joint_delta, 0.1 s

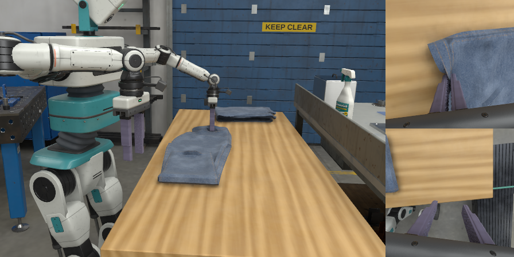R joints 111 65 -109 117 -82 87 50, 399 -300 188, 0 0 -100, 0 -100 0, 58. L joints 93 81 -122 64 -65 66 -10, 379 612 30, 4 -17 -98, 24 -95 18, 6. Torso joints 391. Base. Camera 861 -1160 517, -31 92 -26, 95 32 1

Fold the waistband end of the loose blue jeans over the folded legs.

L523515517509491535503498 B500500500
